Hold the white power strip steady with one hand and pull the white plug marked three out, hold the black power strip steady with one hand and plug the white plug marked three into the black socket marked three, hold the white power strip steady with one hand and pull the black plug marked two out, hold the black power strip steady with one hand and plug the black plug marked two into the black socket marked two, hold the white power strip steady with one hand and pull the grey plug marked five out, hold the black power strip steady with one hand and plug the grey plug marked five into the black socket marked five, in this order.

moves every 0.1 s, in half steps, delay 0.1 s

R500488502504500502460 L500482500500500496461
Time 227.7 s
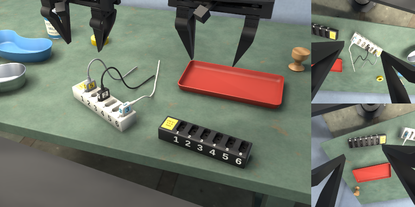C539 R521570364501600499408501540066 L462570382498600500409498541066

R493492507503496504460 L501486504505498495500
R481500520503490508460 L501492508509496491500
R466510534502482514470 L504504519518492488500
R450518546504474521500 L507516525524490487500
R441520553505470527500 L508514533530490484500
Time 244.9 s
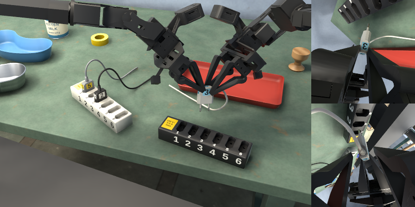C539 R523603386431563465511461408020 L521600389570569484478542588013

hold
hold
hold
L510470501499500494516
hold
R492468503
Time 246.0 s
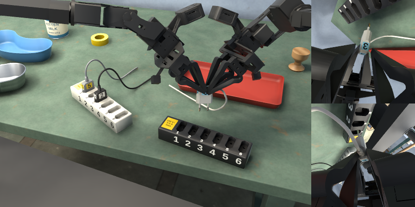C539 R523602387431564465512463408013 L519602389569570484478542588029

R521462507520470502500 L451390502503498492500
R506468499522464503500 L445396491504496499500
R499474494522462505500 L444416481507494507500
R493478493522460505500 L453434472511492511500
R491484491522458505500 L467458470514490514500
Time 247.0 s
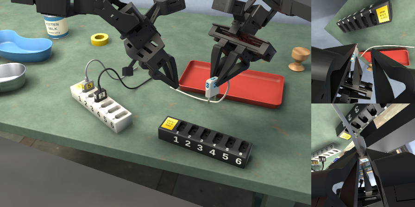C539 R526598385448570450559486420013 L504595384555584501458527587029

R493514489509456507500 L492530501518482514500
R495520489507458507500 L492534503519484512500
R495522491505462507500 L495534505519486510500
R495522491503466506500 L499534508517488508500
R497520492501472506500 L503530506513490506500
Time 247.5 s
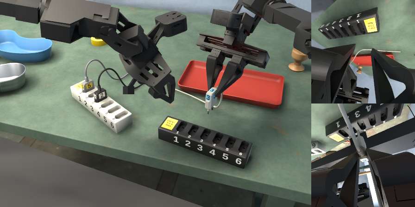C539 R526603382461569439580493441013 L501605385542589517445511583029

R497518490500478504500 L507522505
R497514492500484504500 L508510503
hold
L508490501503500494471
hold
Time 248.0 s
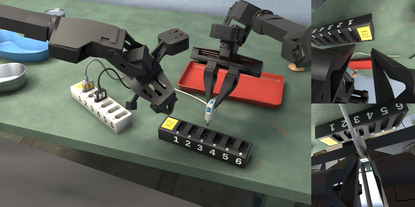C539 R525608380467567434587494451013 L501611385539589522442505581029

hold
L504488499500500498500
hold
hold
hold
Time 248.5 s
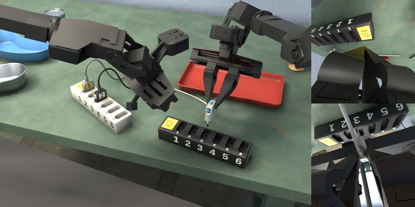C539 R525608380467567434587494451013 L500612386539589523441505581000

hold
R494482499508498501500 L514490502
R491474495512500501500 L519498506499500494500
R487474488516500502500 L525508511497500494500
R484468486518502502500 L526512515497500494500
R486472486 L524514517497500494500
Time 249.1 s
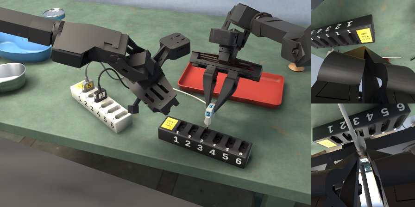C539 R525610378467569435587495451013 L502615386539590522442505581000

R487478488514502500500 L519514512
R491486493 L513516508499500496500
R492492497510500501500 L506518503500500498500
R494498499506498501500 L502516502500500500500
R494502499504498500500 L498512502500498502500
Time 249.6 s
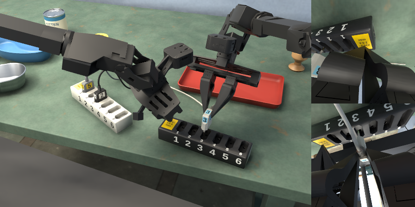C539 R523612375467571438586496449013 L503622388538590521442506581000

R496502500502498500500 L494514501
R496502500 L492520501500498504500
hold
hold
hold
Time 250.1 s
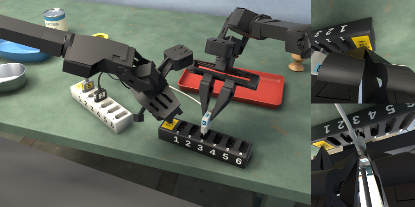C539 R523613375467571438586495450013 L503622388539590521441506581000

hold
R498494504
R497492508502500500500
R497494508
R497494508504500500500
R497498506
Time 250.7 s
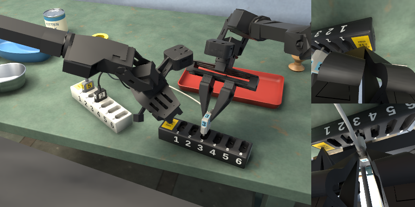C539 R523614376468571438586495450013 L503622388539590521441506581000

R498500504
R498500502502500500500
R500500500
R500500500
R500500500
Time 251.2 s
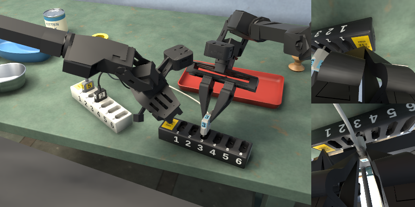C539 R523615376468571438586495449013 L503622388539590521441506581000

hold
hold
R498494500
R498490500
R498488500
R498484502
R498482502504498500500
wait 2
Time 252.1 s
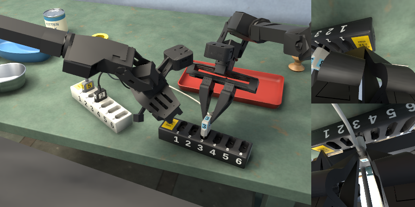C539 R524615375468571437586494450013 L503622388539590521441506581000

R498482500
R498484500
R498486500
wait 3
R498502502502502502500
R498520502
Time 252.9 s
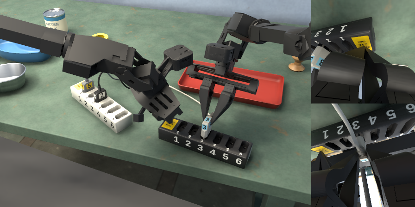C539 R523616375468571437586495450013 L503622388539590521441506581000

R498532500500502502500
R500540498498502502500
R500536496
R500536496496500500500
R501536494
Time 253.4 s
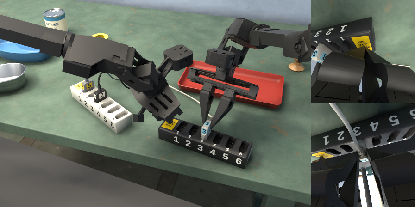C539 R524619375466570437586496449013 L503622388539590521441506581000

R500528496
R500520498499500496500
R498512500500500498500
R498504502502500498500
R496498503
hold
hold
R496498503502500498512
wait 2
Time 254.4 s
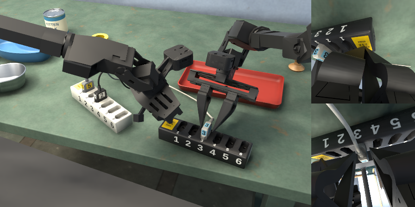C539 R523620375466570437586496449025 L503622388539590521441506581000

R496492503504500500500
L492518501
R496490503 L498500502500500502500
R495480505504498502500 L502476500500500498500
R497450512507500505500 L500450498500500496500
R494414519511500505500 L495422495501500494500
R482384532518506504500 L484390502505496491500
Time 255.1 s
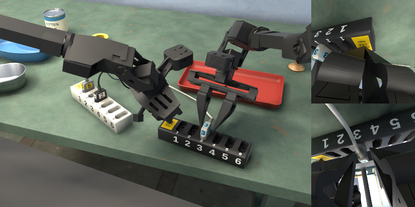C539 R523618375466569437586496449025 L502621388537590522441505581000

R465366540526512503500 L472362513510490483500
R438382547534518504500 L456360531515484480500
R414406548539524507500 L440374549519478476500
R395432548539528507500 L428390562523476475500
R389446547537532509500 L419404567525476473527
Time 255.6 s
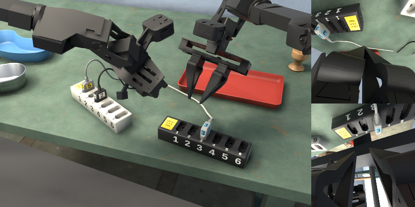C539 R512604383458578454578505437025 L492604394541585535431503573000

R387452547535536512500 L410418563528480471500
R389456549533538514500 L400432556526484471500
R389468547528540516500 L392452545524490473500
R390480545522540515500 L389470535521496476500
R392492543518540516500 L390492525516500482500
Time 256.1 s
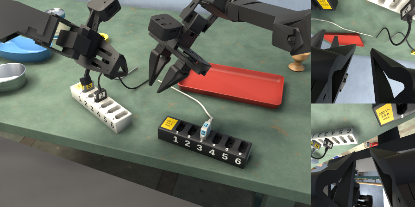C539 R491604392444581480558521421025 L471597404547571553422504563027

R396504540514540516475 L395510515514504486500
R407520533510536515500 L414522508509506489500
R422532527506532513500 L435530506507508493500
R441532519505522509500 L461532505
R460528513503514506500 L481528508502506498500
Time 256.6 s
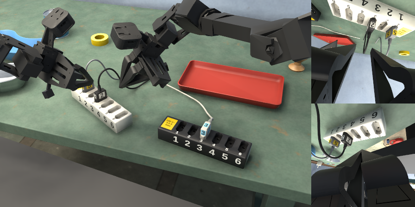C539 R474609398436577500536530411000 L454605406551566556423505564027

R477516507 L493516505
hold
hold
hold
R487492506503502504500 L513496508500502498500
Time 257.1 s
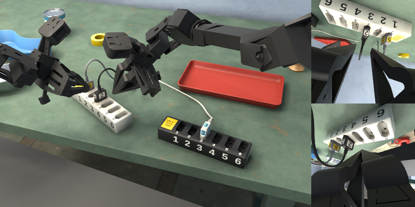C539 R471612399435576502533530411000 L453607407552565555425505565027

R480498512 L523496513500502496500
R474506513505502505500 L530500520
R470510512505502507500 L534504522501502494500
R472510511 L532512522500504496500
R477512509503502504500 L528514520
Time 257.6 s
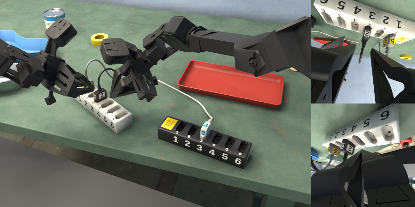C539 R468617400434575503531531410000 L456611410553565554425506566027

R483514506 L524514517
R490520503502502502500 L523510513
R494524497500500500500 L521508511
R499532492496500498500 L519504510
R504542484493498495500 L519502508502500496500
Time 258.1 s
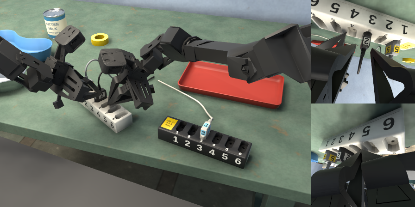C539 R467622400434575503530531410000 L459615412553566554426505567027

R509554479491498493500 L517498508
R509558479491498491500
hold
hold
L509488507503500494473
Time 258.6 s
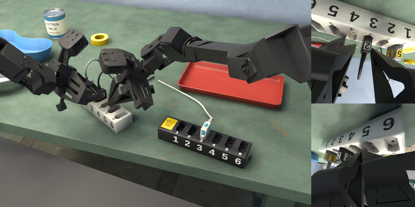C539 R467622400433574503530531410000 L460617412553565554426505567027

hold
L512488501
R507558477 L510488499500500496500
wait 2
L516466502501500492500
L524446505503500488500
L525428507504500484500
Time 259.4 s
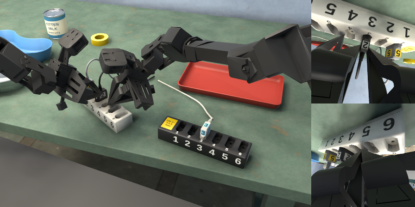C539 R467622400433574503530531410000 L460617413553565554426505567013

L527412509
L529396510504500480500
L531384512
L533386512
hold
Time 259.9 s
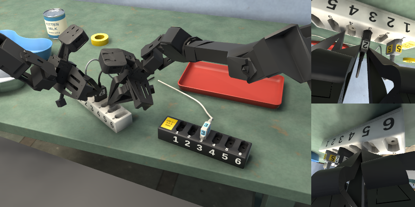C539 R467622400433574504529531410000 L461610414554564554426505567013

L515448506
hold
hold
R503524488497498494500
R500490498500498498500 L514458504
R506454503504498500500 L512446501
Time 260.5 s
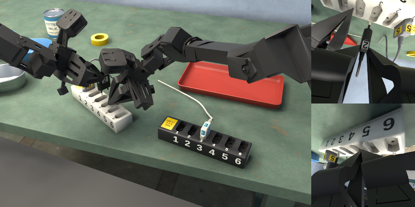C539 R467622400433574504529531410000 L462606414556563555426507567013

R515420506506500503500 L504434497503498494500
R539392511508500503500 L483438474508496501500
R562366518508500501500 L468454446509492509500
R588362525508498497500 L492480420507496511500
R605368527507496495500 L532506407501504512500
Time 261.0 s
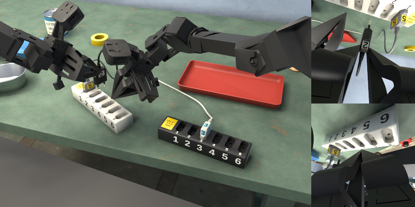C539 R473613400434576502532530410000 L459601410551563558424501565013

R610370522507492493500 L576504419499512508500
R607364513509490493538 L605494434503516506500
R592358493509484493500 L616470456512518501500
R573360477507480493500 L616452474521518496500
R545384463505474495500 L606446489523516495500
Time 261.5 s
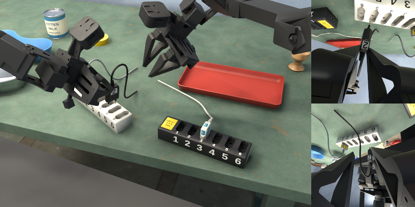C539 R494596402440580496540525412038 L474602395551565556432492573013

R519418458503474494500 L591448499523512493500
R500468464500478496500 L572462507519508492500
R491502475498486498500 L553476511513506492500
R486506484 L535484508
R489504491 L523484509505502495500
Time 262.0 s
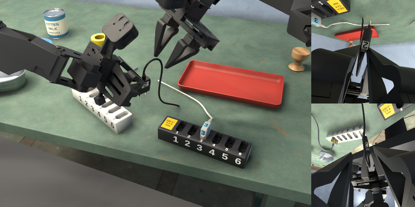C539 R498591395445582485553520417038 L488598395557557559437483576013

R494500497500500502500
hold
hold
R490500499500500504500
R484510496498500504500
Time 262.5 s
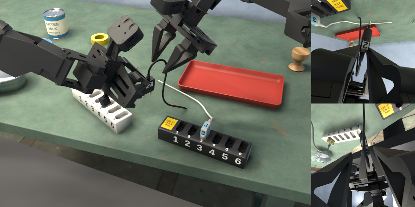C539 R498592394445582484553519418038 L489598396557556560438483576013

R476520495496500503500
R473524493498498504500
R473522491498498504500
R475518491
R481512494
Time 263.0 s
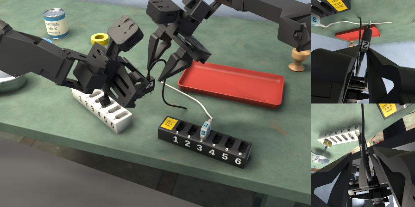C539 R494598393444581481553517417038 L489598396557556560438483576013

R484506496
R488500499
hold
hold
R494492501502500502462
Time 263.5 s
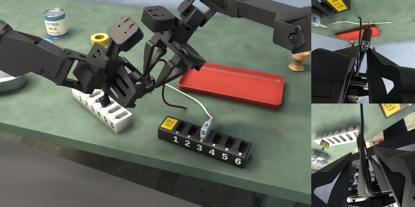C539 R493600392444581481553517417038 L489598396557556560438483576013

hold
hold
hold
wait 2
L510480499501500494516
hold
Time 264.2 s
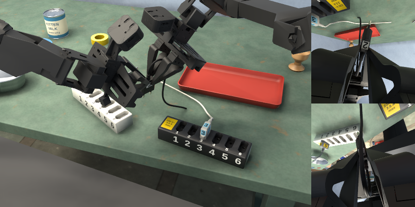C539 R493601392445581481553517417013 L489598396557556560437482576013

hold
hold
R501470504506500503500 L501472494
R517438510508498503500 L486460484
R537420509508492501500 L468444468500500496500
R556418505506482497500 L453426452497500496500
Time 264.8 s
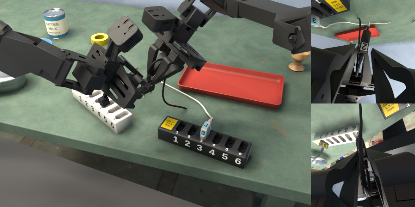C539 R494599392445581479555516418013 L487598395556557560437482576029

R567434496505472493500 L470424448489500495500
R566452486501464490500 L507444459476502495500
R563476478493460489500 L539474475466502496500
R562502473487460488500 L566496488462502495500
R562518473481464490500 L571530497464502500500
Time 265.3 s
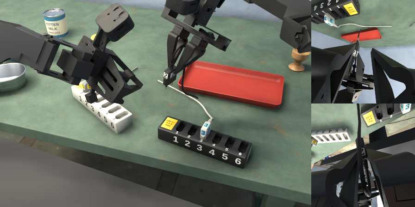C539 R507594389458583464574508434013 L488593387556566550439492579029

R561528477479466489500 L568556500468502502500
R555536477477470491500 L561560499472502501500
R547544476477476491500 L552556500478500499500
R533546478483482494500 L542544501484500498500
R518540484490488497500 L532530502490500497500
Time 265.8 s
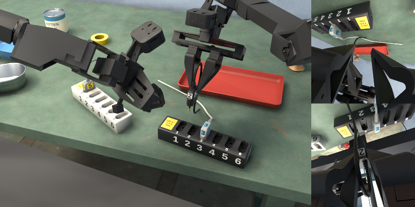C539 R517603383473578443586493450013 L498608387553576537440503580029

R507530489 L524514503
L518498502497500496500
hold
hold
hold
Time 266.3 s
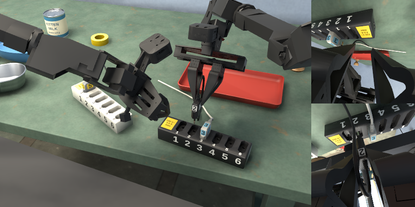C539 R519608382475576440587491452013 L499612387553578535440505580029

L512480503501500494471
hold
hold
hold
hold
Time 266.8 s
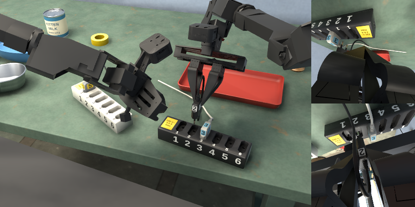C539 R519608382475576440587491452013 L499612387553578535440505580000

hold
R496486500506500503500 L515490506
R492480497510502503500 L521498509499500496500
R491480493512504503500 L525508513
R489476493514504502500 L526512515499502496500
R487480494514502504500 L527514513
R489488495512502503500 L523512511
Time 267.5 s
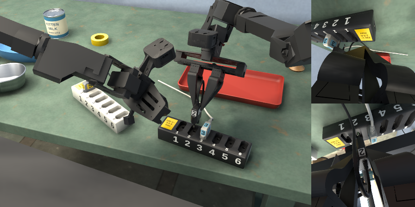C539 R518610380474577442586491450013 L501617388552578534440505580000

R490502497508500503500 L519510508
R494508499504500500500 L515506506
R494506501 L512502503500500496500
R496506500 L508500503500500498500
R496506500 L502506502500498500500
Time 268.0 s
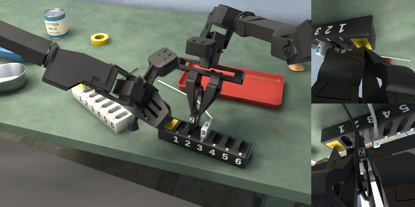C539 R517614379473578443586492449013 L503621389553578534441505580000

R496502500 L500512502500498502500
R496500500500500500500 L498512502
R496500500
hold
hold
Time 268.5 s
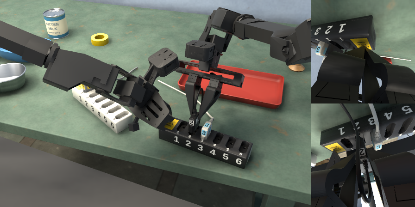C539 R517615379474578443586492449013 L503622390553578534440505580000

hold
hold
R498508500
R500522500
R502534498500500500500
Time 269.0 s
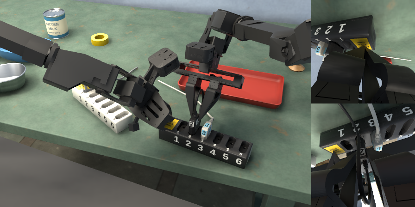C539 R518617379474578443586492449013 L503622390553578534440505580000

R502540498498502498500
R504536497496502498500
R505540495495502495500
hold
hold
